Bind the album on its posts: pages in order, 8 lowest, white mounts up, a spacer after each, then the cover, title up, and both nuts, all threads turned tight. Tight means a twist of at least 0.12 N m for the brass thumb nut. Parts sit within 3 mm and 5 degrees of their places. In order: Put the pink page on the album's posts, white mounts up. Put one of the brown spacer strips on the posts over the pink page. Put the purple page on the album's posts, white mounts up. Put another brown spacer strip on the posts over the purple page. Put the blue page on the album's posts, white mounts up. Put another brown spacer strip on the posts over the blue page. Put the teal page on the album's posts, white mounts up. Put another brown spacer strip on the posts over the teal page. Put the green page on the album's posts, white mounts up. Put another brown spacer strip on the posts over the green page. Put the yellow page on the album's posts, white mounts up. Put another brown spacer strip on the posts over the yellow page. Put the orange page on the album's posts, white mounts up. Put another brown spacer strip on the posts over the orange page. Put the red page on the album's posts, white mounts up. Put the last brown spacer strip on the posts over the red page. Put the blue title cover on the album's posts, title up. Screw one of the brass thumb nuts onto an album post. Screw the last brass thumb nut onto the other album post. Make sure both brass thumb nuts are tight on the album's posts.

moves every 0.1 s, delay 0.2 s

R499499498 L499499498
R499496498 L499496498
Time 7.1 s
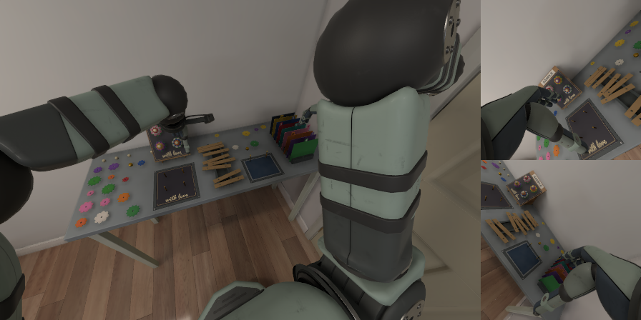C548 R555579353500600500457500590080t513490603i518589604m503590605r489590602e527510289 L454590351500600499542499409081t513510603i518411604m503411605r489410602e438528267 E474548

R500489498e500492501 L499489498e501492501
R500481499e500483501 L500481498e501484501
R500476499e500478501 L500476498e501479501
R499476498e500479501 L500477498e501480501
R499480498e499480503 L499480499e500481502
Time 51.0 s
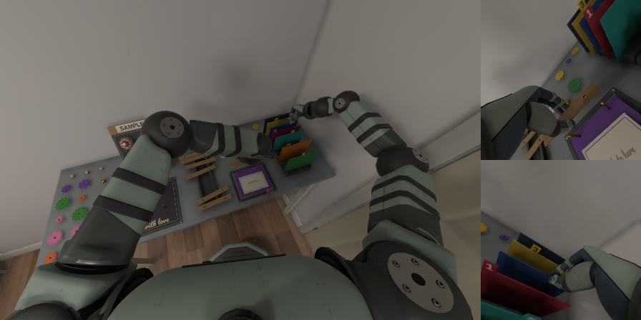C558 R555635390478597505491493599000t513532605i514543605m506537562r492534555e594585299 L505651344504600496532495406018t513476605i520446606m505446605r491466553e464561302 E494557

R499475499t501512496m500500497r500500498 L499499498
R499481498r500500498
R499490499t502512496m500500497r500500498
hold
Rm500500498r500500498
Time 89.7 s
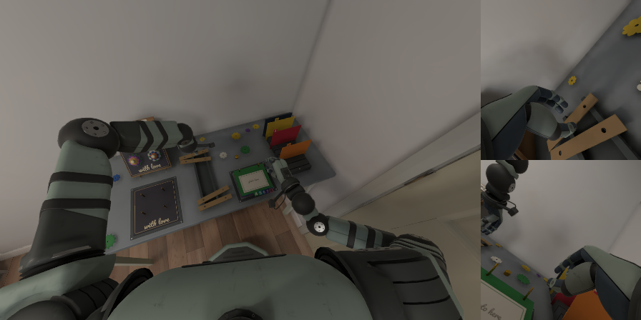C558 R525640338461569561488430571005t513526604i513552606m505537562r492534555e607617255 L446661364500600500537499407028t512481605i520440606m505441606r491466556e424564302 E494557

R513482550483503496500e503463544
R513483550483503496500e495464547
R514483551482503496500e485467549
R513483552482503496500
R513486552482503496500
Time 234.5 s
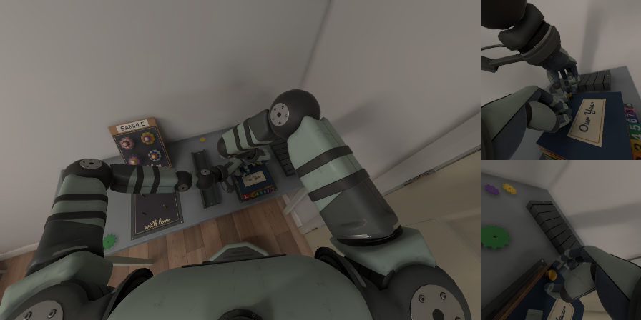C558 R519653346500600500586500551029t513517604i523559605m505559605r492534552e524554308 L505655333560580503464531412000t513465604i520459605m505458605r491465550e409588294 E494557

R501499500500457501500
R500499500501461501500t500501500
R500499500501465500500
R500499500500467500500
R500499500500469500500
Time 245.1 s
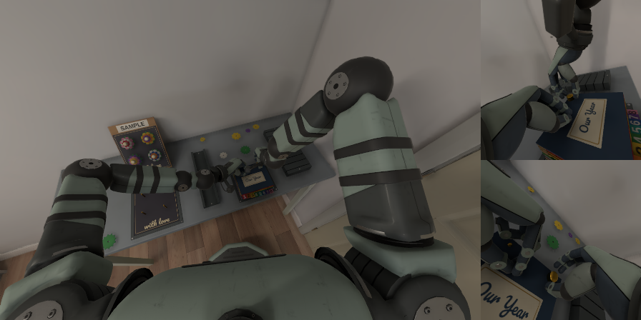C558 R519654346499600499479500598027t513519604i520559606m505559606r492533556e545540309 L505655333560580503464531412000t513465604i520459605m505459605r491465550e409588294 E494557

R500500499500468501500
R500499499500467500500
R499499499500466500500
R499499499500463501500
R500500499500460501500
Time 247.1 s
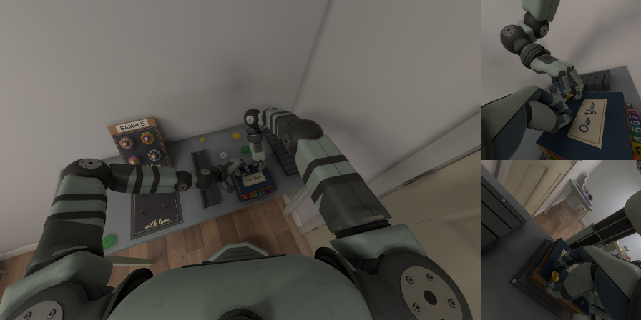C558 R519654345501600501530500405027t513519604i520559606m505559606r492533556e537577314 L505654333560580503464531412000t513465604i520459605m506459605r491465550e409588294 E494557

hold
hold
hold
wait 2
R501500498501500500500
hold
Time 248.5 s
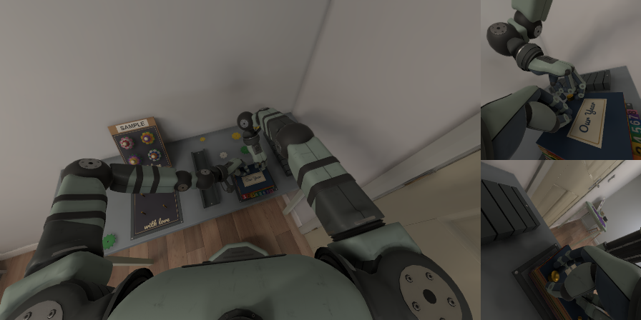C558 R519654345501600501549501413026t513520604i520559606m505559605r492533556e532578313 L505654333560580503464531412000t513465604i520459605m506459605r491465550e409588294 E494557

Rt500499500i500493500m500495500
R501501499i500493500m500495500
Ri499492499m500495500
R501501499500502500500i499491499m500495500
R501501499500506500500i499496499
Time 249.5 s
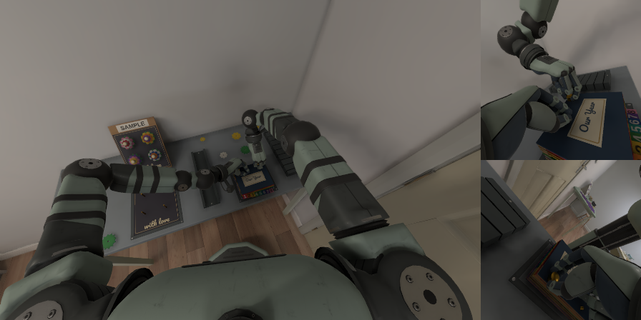C558 R519654345501600500522500402011t511523604i520546606m505548605r492533555e537577314 L505654333560580503464531412000t513465604i520459605m506459605r491465550e409588294 E494557

R500500499500555500500i495490496m499485493r500500498
R500500500500555500500t511527489r500500498
R499500500500555500500
R500500500500556499500t513528489i499488495m501487494r500500498
R501500501500556499500
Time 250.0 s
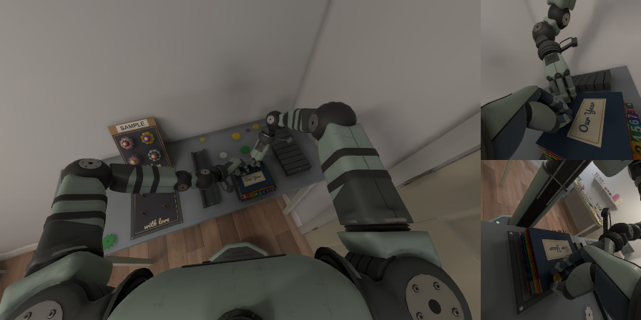C558 R519655345500600499432500427008t506525604i518543605m503548605r492533551e550564316 L505654333560580504464531412000t513465604i520459605m505459605r491465550e408588294 E494557

R502501500500554499500t513528488m500485492r500501498
R502501499500552499500
R502501498500549499500t512527488m500486493r500501498
R502501498500546499500
R502501498500542500500i493489494m495483492r500501499
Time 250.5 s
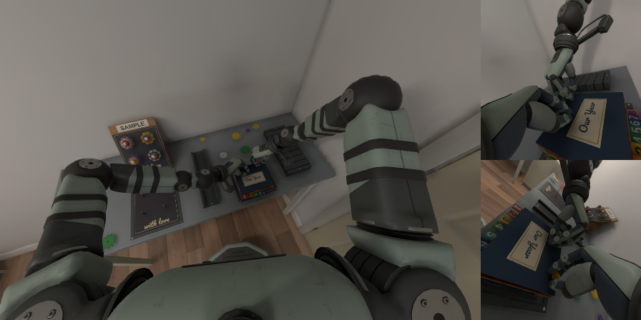C558 R519654345500600500401500515007t509526604i523542605m508549605r492534549e558548312 L505654333560580503464531412000t513465604i520459605m506458605r491465550e409588294 E494557

R501501498499538500500
R502501498499530499500t513526488r500501499
R502501500500522499500t509525489i496492496
R502501499500511499500t497519491i497491496
R503501497499504499500t496515493i496488495
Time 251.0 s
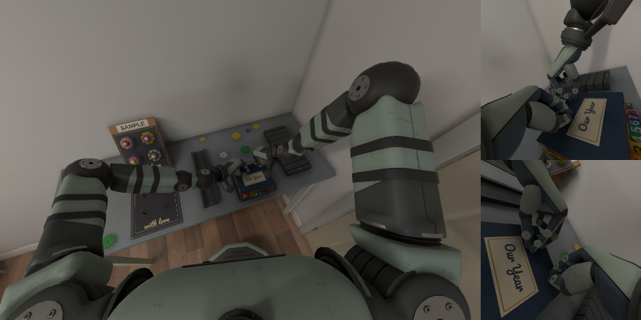C558 R519654345499600500435499576000t519534602i520539603m507550606r492535547e557542310 L505654333560580503464531412000t513465604i520459605m506457606r491465550e409588294 E494557

Ri497485494m497485493
Rt497515493
Rm496484492
R503501495t496512494i495487494m496487493r500500501
R502501494t495499500i498499499m497497497r500499504
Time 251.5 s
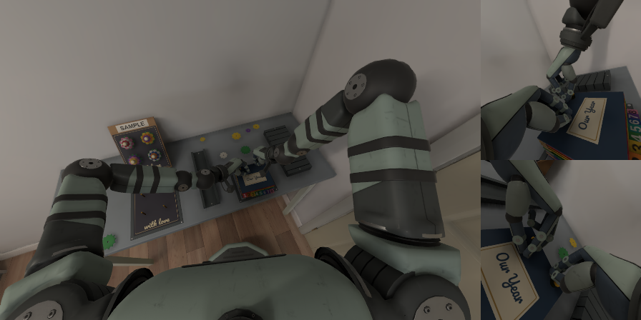C558 R518654345499600500444499583000t519538601i522543606m508546605r492536546e555542309 L505654332560580503464531412000t512465603i520459605m506456606r491465550e409588293 E494557

Rt494486503i498512500m497509499r500498507
R502500494t494481503i498515500m498513499r500499505
R501500496t495482503i499515499m499512499r500500505
Ri499513499m499508500r500500503
Rt499496500i499505499m499502500
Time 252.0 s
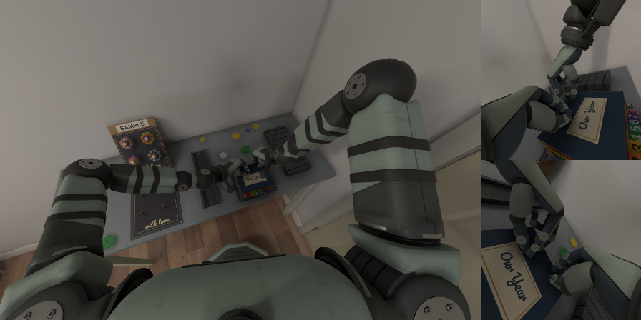C558 R519654344500600500444500583012t514528603i521551606m506555605r492534552e554541309 L505654333560580503464531412000t512465603i520459605m506456606r491465550e409588294 E494557

Rt500499500i500501500
R501500500i500498500m500498500
R502500500t500501500
R504500501
R506500501500500499500
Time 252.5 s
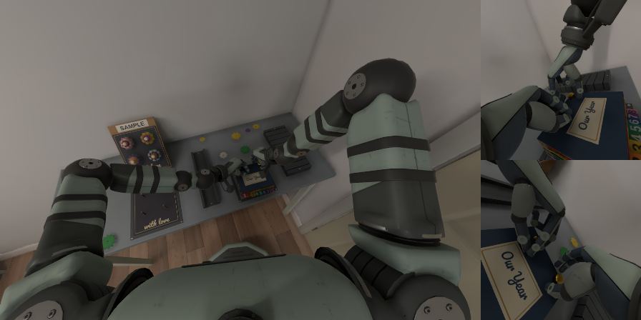C558 R518655344500600500443500582030t512518604i520561605m505561605r492534555e554541310 L505654333560580503464531412000t512465603i520459605m506457606r491465550e409588294 E494557

R507500501500497499500
R506500501500492499500
R503499501500483500500
R501499500500474500500
R500500499500466500500t500501500i500501500
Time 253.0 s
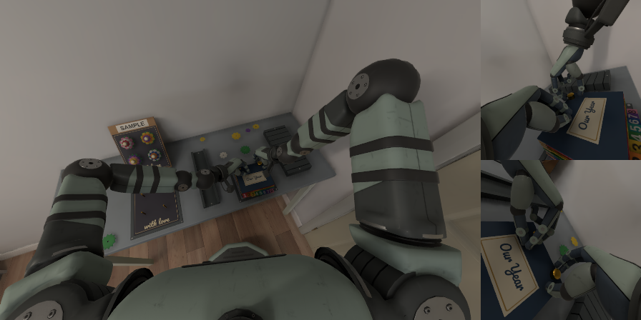C558 R521655345501600500439501579028t512519604i520560605m505560605r492534555e556542310 L505654333560580503464531412000t512465603i520459605m506457606r491465550e409588294 E494557

R500500499500462501500t501505499i500499500m500498500r500500499
R500500499500465501500t500499500m501500500r500500501
R500500500501473500500
R499500499500483500500i500500501r500500501
R500500498500492500500
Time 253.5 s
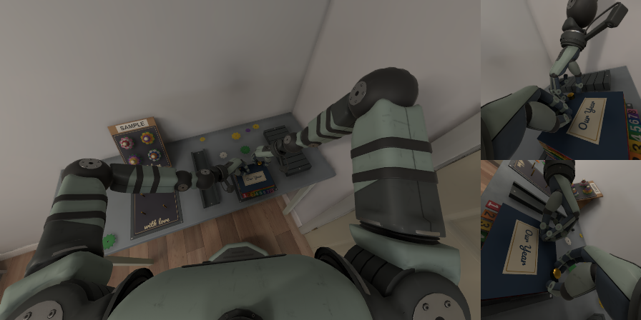C558 R521655345501600500406501534025t513522604i520560605m505559605r492534555e559546311 L505654333560580503464531412000t512465603i520459605m506457605r491465550e408588294 E494557

R500500498
Rm499500500
Ri501499500
R499501500t500504500i500496500m500497500
R498501501500501500500t500505500i500494500m500496500
R498501501m500496500
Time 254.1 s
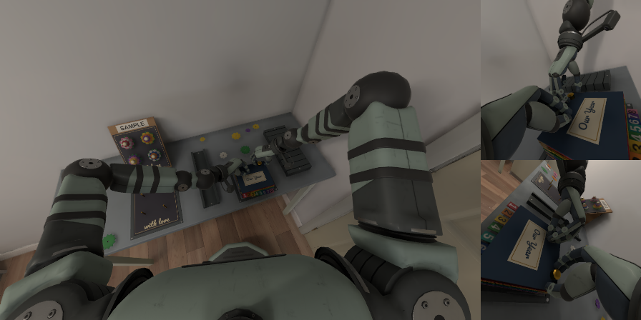C558 R521654345501600501402500518028t512519604i520559605m505560605r492534556e558547311 L505654333560580503464531412000t512465603i520459605m506457606r491465550e409588294 E494557

R499501501500501500500t500504500i500494499m500496500
R499501501t500503500i500494499m500496500
Rt500503500i500494500m500496500
Rt500499500i500498500m500496500
Ri500501500m500496500
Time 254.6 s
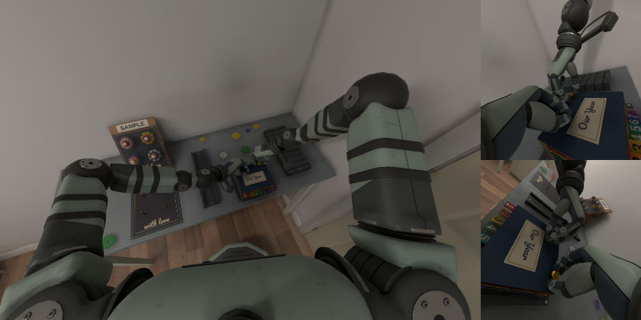C558 R520654346500600500402500519016t513524604i520552605m505554605r492534556e558548312 L505654333560580503464531412000t512465603i520459605m506457606r491465550e409588294 E494557

R501501500500503500500m500496500
R501501499500507500500m500495500
R501501499500518499500t501509498i499495499m500497498r500500499
R501501499500531499500t502522492i498489496m499491495r500500497
R501501499500535499500t504533484i497483493m499486491
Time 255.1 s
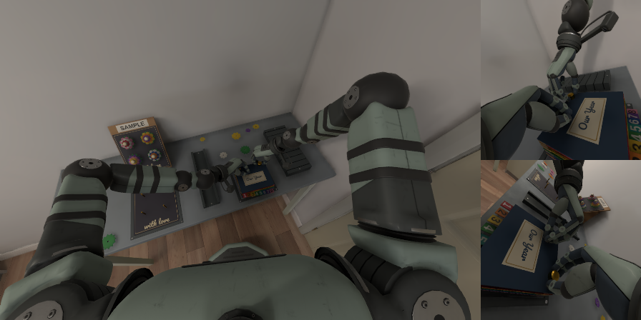C558 R520654346500600500403500523015t513523604i520551605m505550606r492534556e559548312 L505654333560580503464531412000t512465603i520459605m506457606r491465550e409588294 E494557

R501501499500529500500t506533484i497484493m499484491
R501500499500518500500t507528487i497486494m499485492r500500498
Rt509525490i497489496m498486493r500500498
Rt511527488i497488495m499485492r500500498
Rt512530486i497486494m499483491r500500498
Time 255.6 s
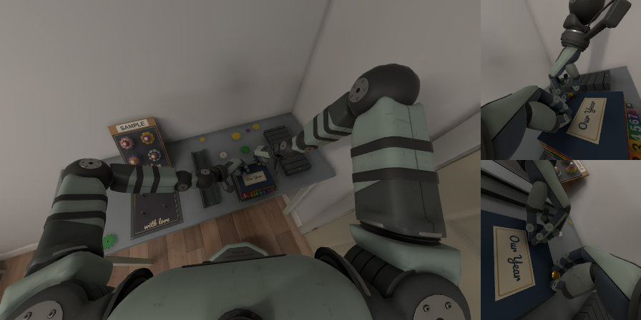C558 R520655346500600500424500565008t507528603i520548604m505550605r492534553e558544310 L505654333560580503464531412000t512465603i520459605m506457606r491465550e409588294 E494557

Rt512531484i497485493m499483490r500500498
Ri497484492m501485491r500500498
R500501500500501500500t512535480i496481491m501484490r500501498
R500500499500504500500t512537477i494479490m500482489r500501498
R499500498500508500500t511538476i493479489
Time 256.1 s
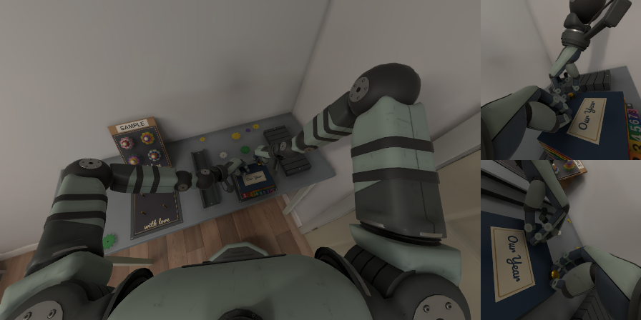C558 R520655346500600500425500566007t509528603i522548605m504548604r492534549e558543310 L505654333560580503464531412000t512465603i520459605m506457605r491465550e409588294 E494557

R499501499500513499500r500501499
R500501499500516499500m500482488e496499500
R500501499500514499500
R500501499500510500500
R499500499499506500500
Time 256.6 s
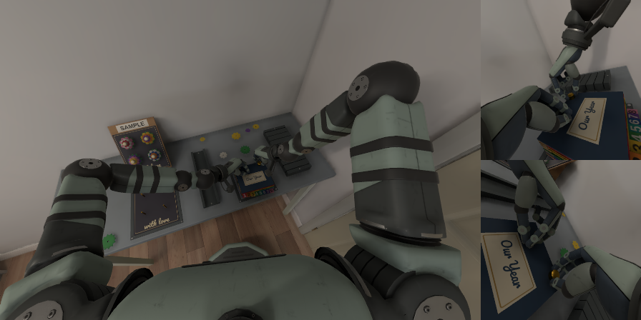C558 R520655346500600500436500577007t509529603i521549605m504547604r492536547e557542310 L505654333560580503464531412000t512465603i520459605m506457606r491465550e409588294 E494557

Rt513538476i495477488
hold
hold
R499501498500506500500t513535479i495478489m499484490
R499501498500514500500t512534481i495479490m499485491
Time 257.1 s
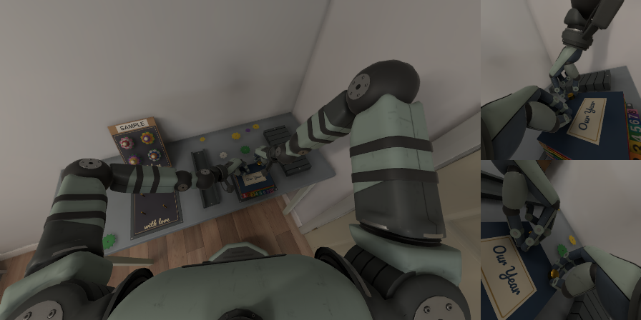C558 R520655346500600500444500583007t510529603i521549605m505547604r492536547e556542310 L505654333560580503464531412000t512465603i520459605m506457605r491465550e409588294 E494557

R500501498500523499500t513532482i495480490
R500501498499529499500t514531483m499485491
R500501498499532500500t515530484i495481491
R500501499500532500500m499484491
R500501499500527500500t516529485
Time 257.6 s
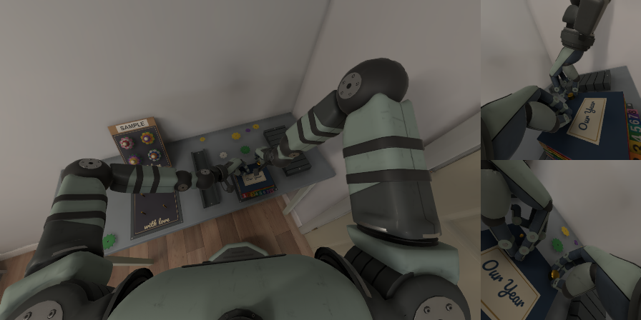C558 R520655346500600500470500595007t508529603i521548605m505549605r492536547e550541310 L505654333560580503464531412000t512465603i520459605m506457605r491465550e409588294 E494557

R501500499500520500500t519529485
R502500499500512500500
hold
R502500499499502499500
hold
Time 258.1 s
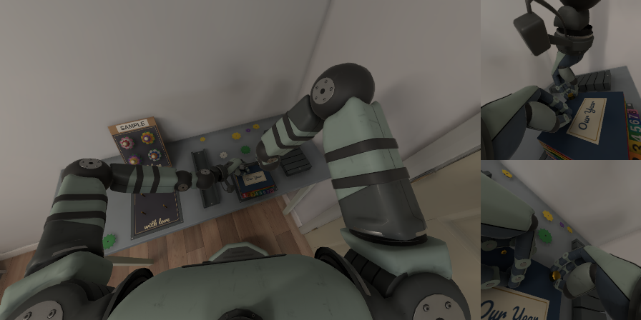C558 R520655346500600501509500600004t504531602i522545604m503549605r492536547e540543309 L505654333560580503464531412000t512465603i520459605m506457606r491465550e409588294 E494557

Rt522527485i494484491
Rt522532481i494481489m501481489
R501500499500505500500t522535476i493478486m501479487
R501500499500510500500t522536476i493477485
R501500499499513500500
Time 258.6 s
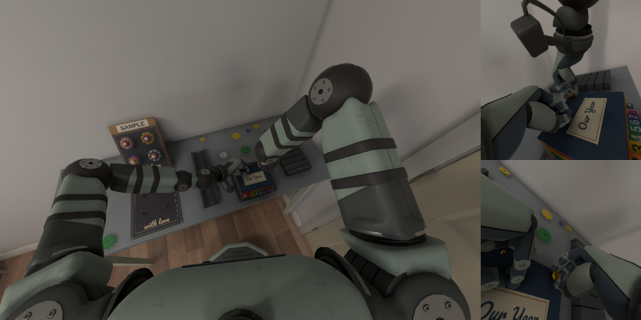C558 R520655346501600500510500599003t504531602i522546604m503549604r492536547e540543309 L505654333560580503464531412000t512465603i520459605m506457606r491465550e409588294 E494557

R501500499499513500500m500478486
Lt501497500
R500500497500503500500
hold
hold
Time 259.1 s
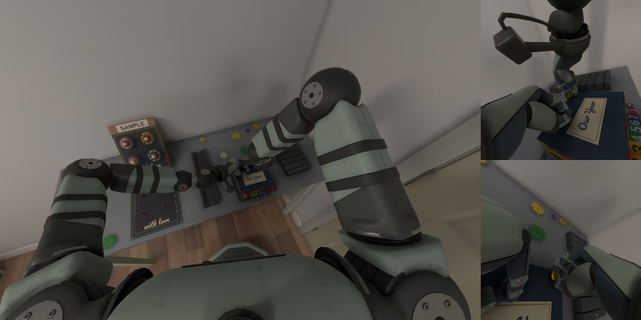C558 R521655346500600500527500596002t503532601i521547604m505547604r492536547e536545309 L505654333560580503464531412000t512465604i520459605m506457605r491465550e409588293 E494557

Rt517530484i495482490m499485491
R500499497t507510497i498494497m500495497 L500503497
Rt500499500i500501500m500501500 L500502497
R500498498 L500501497
Rt501498500 L500499498
Ri499500500m500500499 L500496498
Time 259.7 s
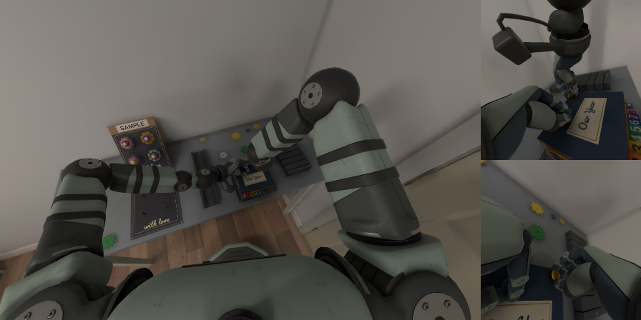C558 R521655346500600500528500596005t502531601i522549605m505549604r492536547e536545309 L505654333560580503464531412000t512465604i520458605m506457606r491465550e409588293 E494557

Rt501497500i500502499m500502499 L500492498
R501498498t504492501i500507500m500507500r500499502 L500489496500498499500
R502492499t509487502i500512500m500512500r500499504 L498489491501494495500
R505483501500498500500t508490503i498513501m500511501r500499504 L495490485501490492500
R516472507500492500500i498506501m500505501r500499505 L491492479501487489500
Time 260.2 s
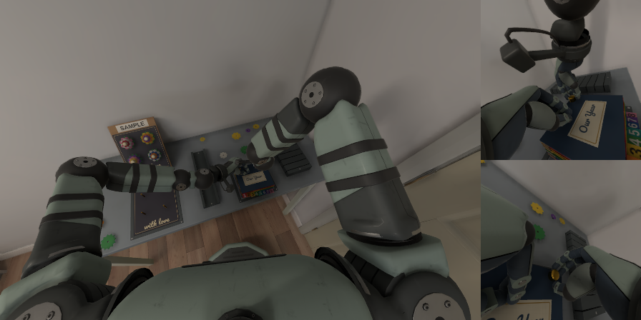C558 R521654345500600500528500596016t504525602i522554605m505554604r492535548e536544309 L505651331560580504466531411000t513465604i520458605m506458605r491465550e408586293 E494557

R529464512500486500500t503499501i499500500r500499504 L490492477501486488500
R538460516500483500500r500499503 L491493475501485487500
R541460517500482500500i500498500m500499500r500500502 L492493475501484487500
R542461518500481500500 L491494475501484487500e502543474
R542461517500481500500 L491494476502484487500e507545472
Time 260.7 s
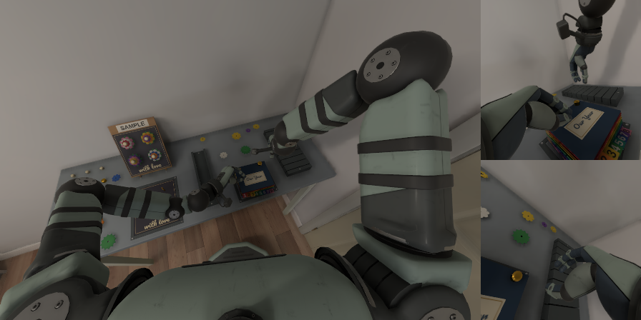C558 R533638351501600500508500600030t512518604i520561605m505561605r492534555e552531304 L500646322572566521495535407000t513465604i520458605m506458605r491465550e402597286 E494557

R542463518500481500500 L490494476502484486500e511546469
R542466518500481500500 L490495475501484486500e512547461
R536476515500484500500 L490498475501484487500e513545453
R527486510500489500500 L491501476501484487500e515539450
R514495505500494499500 L492505481501486489500e515530457
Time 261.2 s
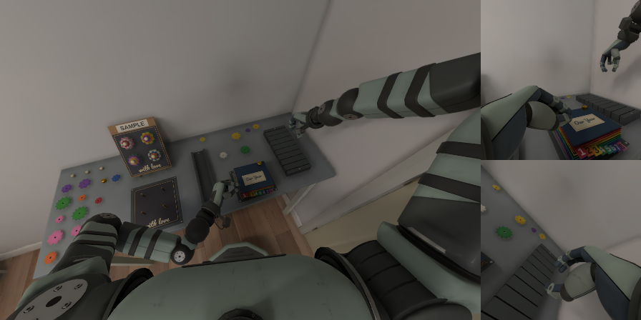C558 R554619361500600500475500597030t512518604i520561605m505561605r492534555e579523290 L495643310576548543530533411000t513465604i520458605m506458605r491465550e404620270 E494557

L494507488501490492500e512520468
R499500500 L497505494501495496500e507510483
hold
hold
hold
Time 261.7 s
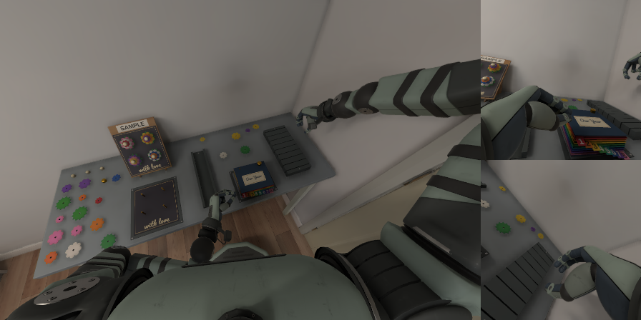C558 R560617363501600500468501595030t512518604i520561605m505561605r492534555e584524288 L491645305573537558550529418000t513465604i520458605m506458605r491465550e410634251 E494557

hold
hold
R498499499
R497499499
R498499499
hold
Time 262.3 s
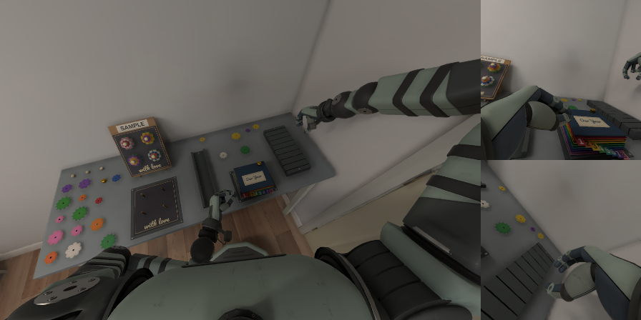C558 R559617363501600500468501595030t512518604i520561605m505561605r492534555e584524288 L492645304573537558550529418000t513465604i520458605m506458605r491465550e410634251 E494557

hold
B500503502
B500510509
B499522518
R495498499500500500500 B498535528
L495499498500500499500 B497546537
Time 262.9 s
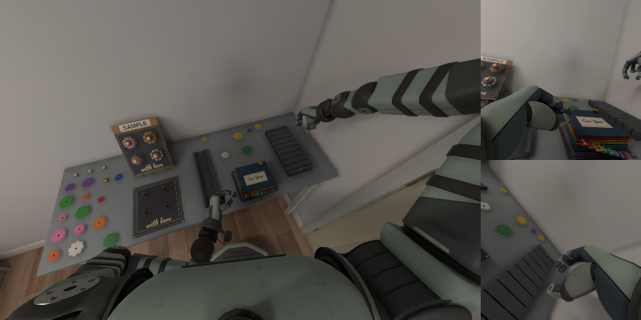C558 R559618363500600500468500595030t512518604i520561605m505561605r492534555e583524288 L491645304573538558550529418000t513465604i520458605m506458605r491465550e410634251 E494557

R494497498 B497554545
B496560550
B495565554
B494567556
B494567556
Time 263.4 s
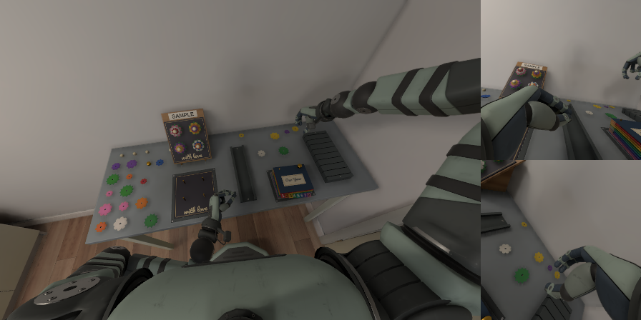C558 R559617363500600499468501595030t512518604i520561605m505561605r492534555e588523287 L491645304573537557550529418000t513465604i520458605m506458605r491465550e414634252 E494557

B495565554
B496561550
B496553544
B497545538
B498535530
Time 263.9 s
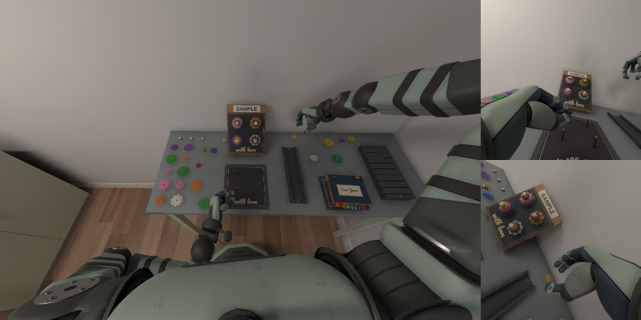C558 R560617363501600500468501595030t512518604i520561605m505561605r492534555e589524287 L492645304573537557550529418000t513465604i520458605m506458605r491465550e415634252 E494557

B499524520
B499512510
hold
hold
hold
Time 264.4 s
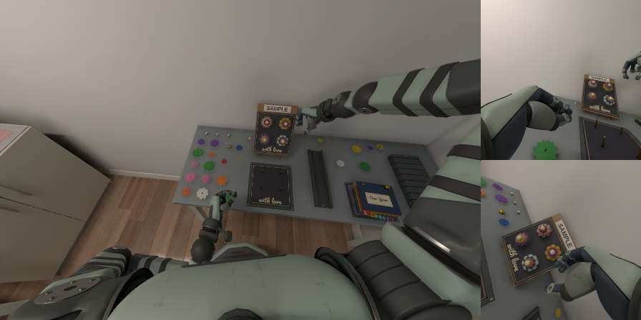C558 R560617363501600500468501595030t512518604i520561605m505561605r492534555e586524288 L493645304573537557550529418000t513465604i520458605m506458605r491465550e412634251 E494557

hold
hold
hold
hold
hold
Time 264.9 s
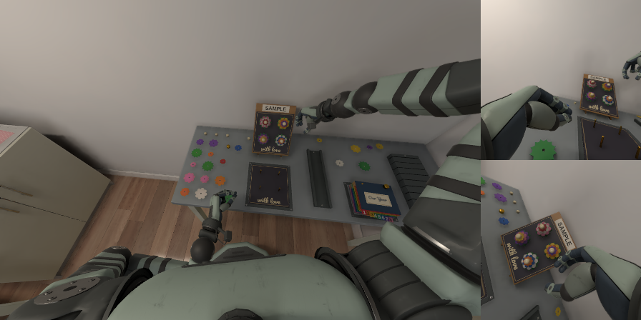C558 R559617363500600500468501595030t512518604i520561605m505561605r492534555e584524288 L492645304573537558550529418000t513465604i520458605m506458605r491465550e411634251 E494557

hold
Re507505500
Re518512498
Re524517497
Re524519498
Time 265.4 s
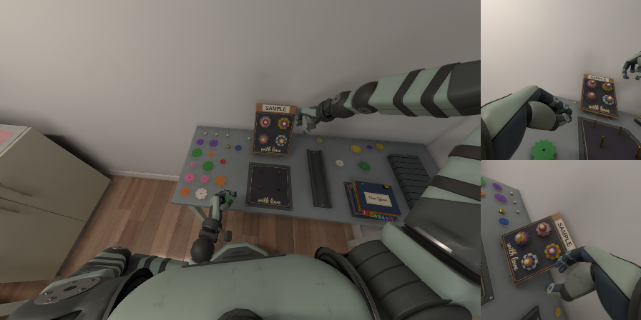C558 R559617363500600500468501595030t512518604i520561605m505561605r492534555e585524288 L492645304573537558550529418000t513465604i520458605m506458605r491465550e411634251 E494557

Re522520498
Re520522499
Re518522499
R500498499e516522500
Re514522500
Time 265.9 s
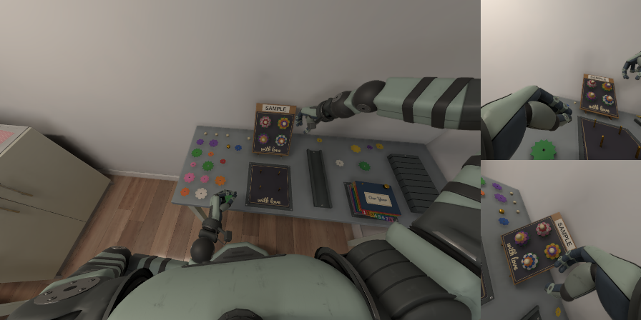C558 R559618363500600499468501595030t512518604i520561605m505561605r492534555e597534287 L492645304573537557550529418000t513465604i520458605m506458605r491465550e410634251 E494557

Re512522501
Re510522502
R499497499500501500500t500501500i500499500m500499500e507518502
R493489500500504500500t501504500i500498500m500498500
R485481501500508499500t500501500i500499500m500499500
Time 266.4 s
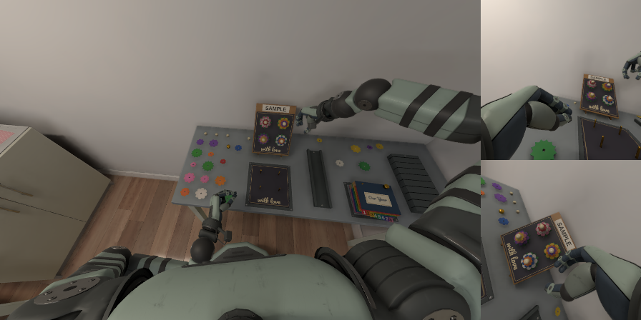C558 R559617363500600499468501595030t512518604i520561605m505561605r492534555e604546286 L492645304573537558550529418000t513465604i520458605m506458605r491465550e410634251 E494557

R469479505501512499500
R454484508501515500500
R445493510500517500500t500499500
R442501511500518500500
R443507511500518500500
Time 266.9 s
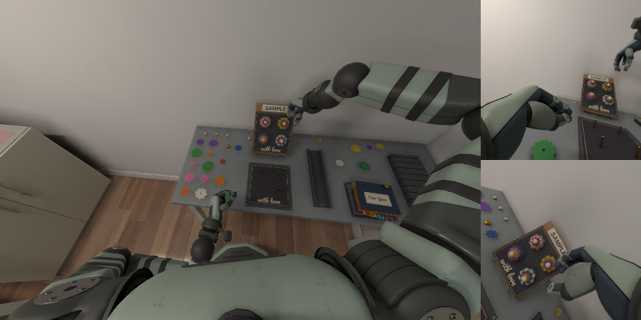C558 R545610366500600500487500599027t512519604i520559605m505559605r492534555e595541293 L492645304573537558550529418000t513465604i520458605m506458605r491465550e410634251 E494557

R445511510500518500500
R445514510501518500500e429512524
R445517509501518500500e427520519
R447523509500517500500
R450528509500514500500
